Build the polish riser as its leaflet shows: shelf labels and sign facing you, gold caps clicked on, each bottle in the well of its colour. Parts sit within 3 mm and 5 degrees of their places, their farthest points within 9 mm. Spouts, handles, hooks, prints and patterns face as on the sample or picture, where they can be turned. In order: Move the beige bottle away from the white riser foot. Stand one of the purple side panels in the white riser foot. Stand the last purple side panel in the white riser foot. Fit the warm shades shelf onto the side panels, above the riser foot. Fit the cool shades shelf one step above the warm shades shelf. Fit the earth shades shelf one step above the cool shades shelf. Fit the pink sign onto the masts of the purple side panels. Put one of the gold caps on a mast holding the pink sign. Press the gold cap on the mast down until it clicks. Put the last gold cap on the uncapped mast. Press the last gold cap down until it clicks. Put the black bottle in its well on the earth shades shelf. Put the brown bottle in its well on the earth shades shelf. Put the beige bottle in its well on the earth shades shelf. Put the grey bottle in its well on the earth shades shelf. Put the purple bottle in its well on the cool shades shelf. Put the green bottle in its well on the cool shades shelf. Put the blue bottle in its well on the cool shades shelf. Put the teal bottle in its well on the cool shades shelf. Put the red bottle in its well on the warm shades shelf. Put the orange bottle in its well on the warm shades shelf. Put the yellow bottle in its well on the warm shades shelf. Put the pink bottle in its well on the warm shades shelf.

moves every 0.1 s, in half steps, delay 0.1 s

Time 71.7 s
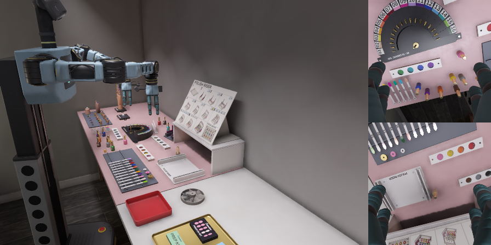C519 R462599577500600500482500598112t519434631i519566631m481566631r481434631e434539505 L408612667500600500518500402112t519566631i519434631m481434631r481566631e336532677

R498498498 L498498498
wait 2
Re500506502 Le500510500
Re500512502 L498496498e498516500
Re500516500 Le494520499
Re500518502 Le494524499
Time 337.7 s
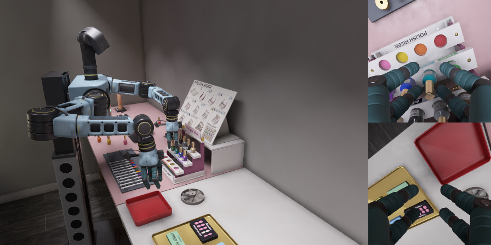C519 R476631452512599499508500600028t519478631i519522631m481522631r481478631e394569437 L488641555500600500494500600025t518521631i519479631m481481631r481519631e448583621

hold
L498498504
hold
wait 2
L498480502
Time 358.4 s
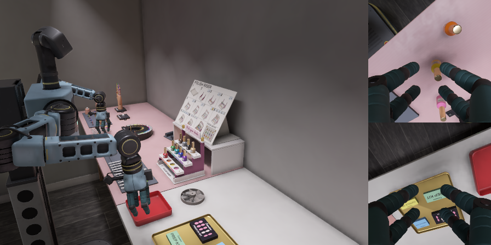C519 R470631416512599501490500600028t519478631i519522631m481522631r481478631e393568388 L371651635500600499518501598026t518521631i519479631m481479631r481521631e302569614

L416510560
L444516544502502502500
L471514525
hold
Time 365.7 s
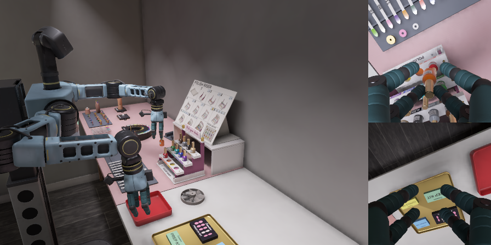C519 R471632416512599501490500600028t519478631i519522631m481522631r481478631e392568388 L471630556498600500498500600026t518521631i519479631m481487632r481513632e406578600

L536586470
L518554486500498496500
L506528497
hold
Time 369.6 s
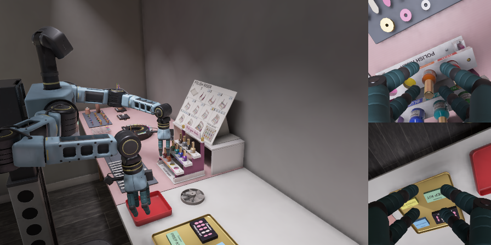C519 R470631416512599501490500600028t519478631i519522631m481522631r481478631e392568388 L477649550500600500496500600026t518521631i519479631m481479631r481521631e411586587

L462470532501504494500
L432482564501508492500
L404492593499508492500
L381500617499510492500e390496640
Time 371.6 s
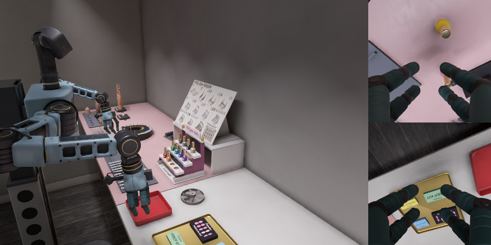C519 R470631416512599501490500600028t519478631i519522631m481522631r481478631e393569388 L387650630523597495518500598026t518521631i519479631m481479631r481521631e305570617

L425524533500504496500
L458516515
L479508506500502500500
hold
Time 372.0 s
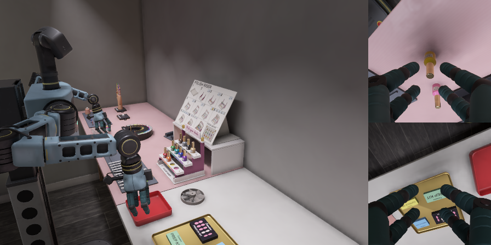C519 R470631416512599501490500600028t519478631i519522631m481522631r481478631e393569388 L373654637526596495521500598026t518521631i519479631m481479631r481521631e298567610

hold
L500500500
hold
L502510500500502500500
L506528503500506500500
L506542503500508500500
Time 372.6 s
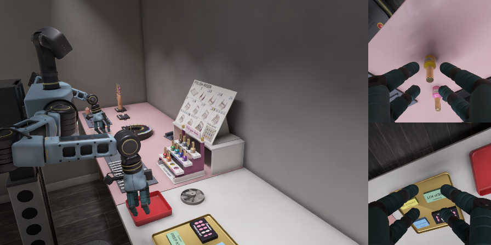C519 R470631416512599501490500600028t519478631i519522631m481522631r481478631e393569388 L372655637526596494522500598026t518521631i519479631m481479631r481521631e298567610

L504546502
L502536500
hold
hold
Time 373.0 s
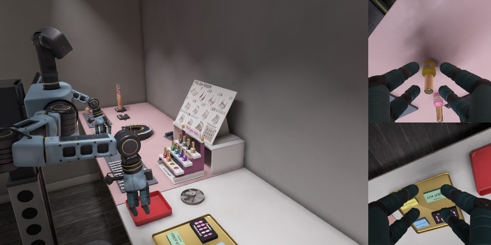C519 R470631417512599501490500600028t519478631i519522631m481522631r481478631e393569388 L373661637525596493525500597026t518521631i519479631m481479631r481521631e301568613

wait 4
L500500498
L502500498
hold
hold
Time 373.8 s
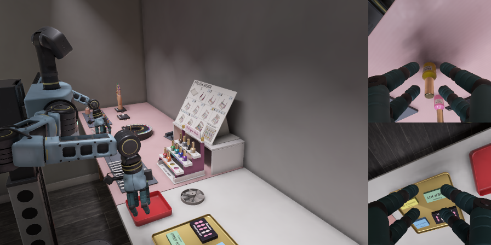C519 R470631416512599501490500600028t519478631i519522631m481522631r481478631e393569388 L373662637525597494525500597026t518521631i519479631m481479631r481521631e301568614

hold
Lm500504500r500497501
Lm500503501
Lm500503501
Lm500503500r500496500
Lm500504500r500495500
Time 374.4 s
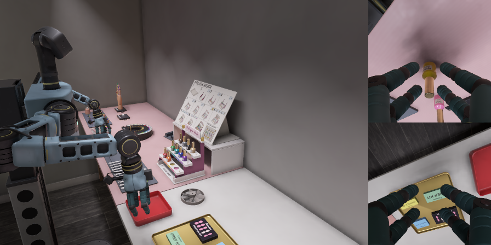C519 R470631416512599501490500600028t519478631i519522631m481522631r481478631e393569388 L374662637525597494525500597026t518521631i519479631m481482632r481518632e301568614

Lm500505500
Lm500505499r500495499
Lm500504499
Lm500505499r500495499
Lm500506499r500494499
Lr500494498
Lm500507498r500493498
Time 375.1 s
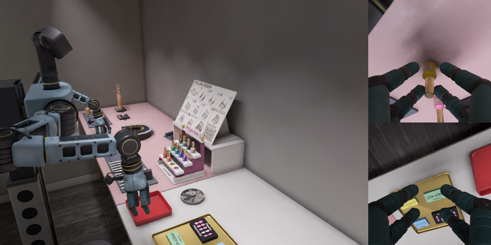C519 R470631416512599501490500600028t519478631i519522631m481522631r481478631e393569388 L374662637525597494525500597026t518521631i519479631m481487632r481513632e301568614

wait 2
L508484497
L521466494500498500500
L546448485500494500500e505506505
L567442478500492500500e514512514
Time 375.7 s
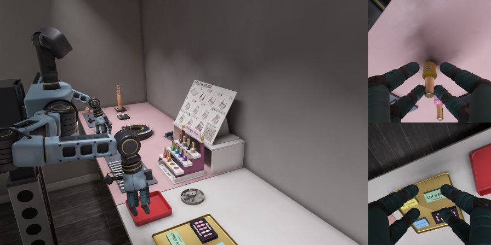C519 R470631416512599501490500600028t519478631i519522631m481522631r481478631e393569388 L376659636525597494525500597026t518521631i519479631m481487632r481513632e301568614

L584442468500492500500
L587444464500492500500
L575456467
L553468474
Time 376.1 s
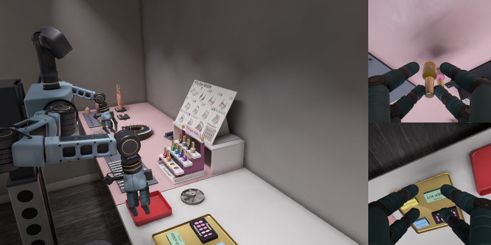C519 R470631416512599501490500600028t519478631i519522631m481522631r481478631e393569388 L388650632525597495520500598026t518521631i519479631m481487632r481513632e304570617

L530482483500498500500
hold
hold
hold
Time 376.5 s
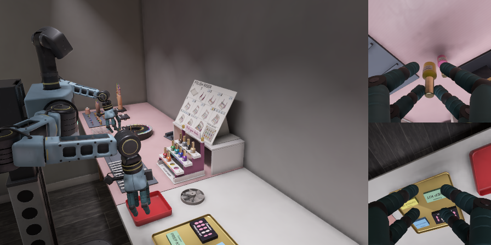C519 R470631416512599501490500600028t519478631i519522631m481522631r481478631e393569388 L394647629525597495519500598026t518521631i519479631m481487632r481513632e308571619

hold
L524486481500498498500
L551474460
L585458430500496498500
L608450408498494500500
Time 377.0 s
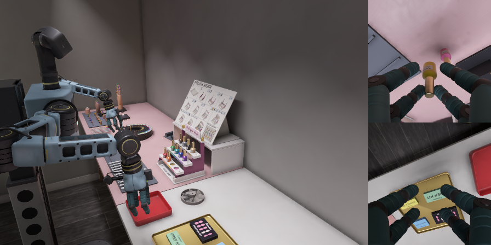C519 R470631416512599501490500600028t519478631i519522631m481522631r481478631e393569388 L399645625526597496518500598026t518521631i519479631m481487632r481513632e310571621

L622446392498494500500
L625446384500494500500
L624448378500494498500e658520539
L622450376500492498500e670512525
